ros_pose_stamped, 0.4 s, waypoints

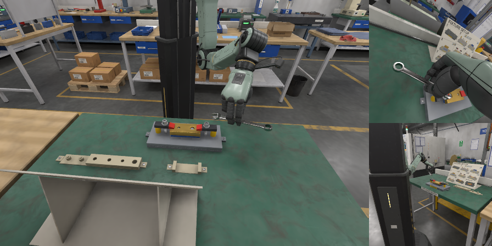R 506 -260 995, 9 2 -100, 22 -98 0, 12, tips 19 38 148, 31 67 150, 8 70 150, -13 51 67. Base. Camera 743 -728 1367, -58 53 -62, 67 74 0
pose: {position: {x: 0.5065, y: -0.2597, z: 0.9953}, orientation: {x: -0.993, y: -0.110, z: -0.045, w: 0.004}}
gripper: {position: 0.0117}
thumb: {thumb_x: 0.0195, thumb_y: 0.0379, thumb_z: 0.1485}
index: {index_x: 0.0308, index_y: 0.0674, index_z: 0.1501}
middle: {middle_x: 0.0085, middle_y: 0.0700, middle_z: 0.1500}
ring: {ring_x: -0.0134, ring_y: 0.0513, ring_z: 0.0675}
base: {forward: 0.0000, left: 0.0000, turn_left: 0.000}

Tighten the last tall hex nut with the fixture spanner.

pose: {position: {x: 0.5063, y: -0.2469, z: 0.9490}, orientation: {x: -0.985, y: -0.164, z: -0.048, w: 0.006}}
gripper: {position: 0.0002}
thumb: {thumb_x: 0.0238, thumb_y: 0.0702, thumb_z: 0.1355}
index: {index_x: 0.0263, index_y: 0.0480, index_z: 0.1412}
middle: {middle_x: 0.0068, middle_y: 0.0562, middle_z: 0.1434}
ring: {ring_x: -0.0133, ring_y: 0.0505, ring_z: 0.0680}
